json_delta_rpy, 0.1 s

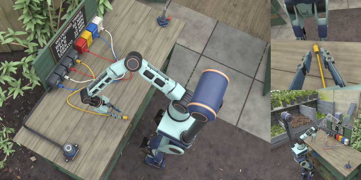R 366 153 70, -63 -22 -75, -33 94 0, 31. Base. Camera 65 707 1777, 15 -40 -90, -89 -46 6

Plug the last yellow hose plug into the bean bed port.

{"arm": {"position": {"x": -5.4, "y": -2.5, "z": -6.2}, "rotation": {"roll": 0.0, "pitch": 0.3, "yaw": 0.3}}}
